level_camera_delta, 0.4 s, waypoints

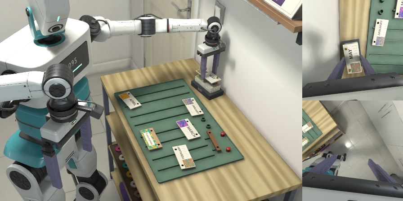R -197 744 693, 0 100 0, -41 0 -91, 128. L 282 1053 1571, 0 100 0, -86 0 -52, 57. Base. Camera 1149, 0 61 79, 100 0 0

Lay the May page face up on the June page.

R500500500 L500525500501501500495 B500500500
